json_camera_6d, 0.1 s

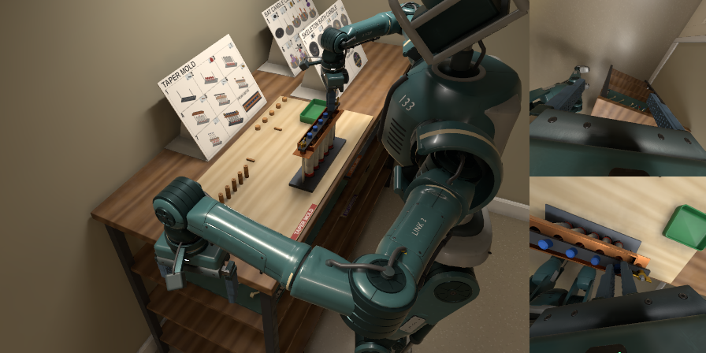R 205 -223 1331, 4 77 64, -8 -63 77, 12. L -113 197 759, 5 76 64, -95 -16 27, 110. Base. Camera 1742, -5 -76 -65
{"right": {"position": [0.205, -0.223, 1.331], "rotation": [-0.996, 0.087, -0.037, -0.084, -0.635, 0.768], "gripper": 0.012}, "left": {"position": [-0.113, 0.197, 0.759], "rotation": [-0.306, 0.628, -0.716, -0.951, -0.158, 0.268], "gripper": 0.110}, "base": [0.000, 0.000, 0.000]}

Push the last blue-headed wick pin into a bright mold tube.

{"right": {"position": [0.205, -0.220, 1.334], "rotation": [-0.995, 0.089, -0.040, -0.087, -0.634, 0.769], "gripper": 0.000}, "left": {"position": [-0.113, 0.197, 0.759], "rotation": [-0.306, 0.628, -0.716, -0.951, -0.158, 0.268], "gripper": 0.110}, "base": [0.000, 0.000, 0.000]}
